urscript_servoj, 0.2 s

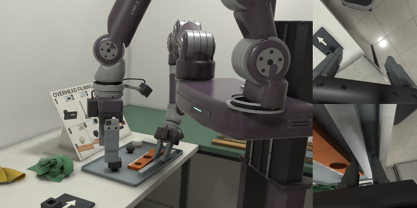R joints 98 75 19 102 58 24 156, 112 -363 805, 40 41 -82, -71 71 0, 28. L joints -9 19 26 110 0 26 9, 391 134 1052, 0 0 -100, 0 100 0, 94. Torso joints 841. Base. Camera 492 868 1333, -27 -94 -23, -96 27 4
servoj([1.7148, 1.3122, 0.3388, 1.7730, 1.0122, 0.4161, 2.7190]) # right
rq_move(178) # right
servoj([-0.1614, 0.3260, 0.4463, 1.9211, -0.0007, 0.4491, 0.1621]) # left
rq_move(0) # left
set_torso([0.841])
set_base([0.000, 0.000, 0.0000])

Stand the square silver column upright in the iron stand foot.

servoj([1.7169, 1.3120, 0.3406, 1.7715, 1.0146, 0.4182, 2.7132]) # right
set_base([0.000, 0.000, -0.0001])
